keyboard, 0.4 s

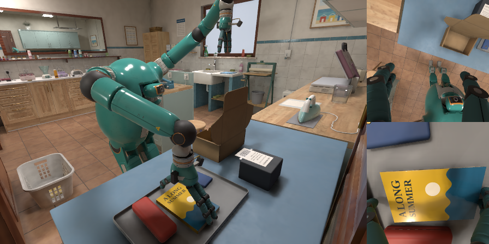R -7 437 437, 0 100 -1, 75 0 -67, 126, tips 0 -99 129, 12 100 130, -12 100 130. L 211 0 1032, 0 100 0, -47 0 -88, 126, tips 0 75 145, 12 -74 147, -12 -74 147. Base. Camera 447, -1 36 93, 100 2 0

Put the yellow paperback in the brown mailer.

R> d5 r2 s5 index 0 0 1
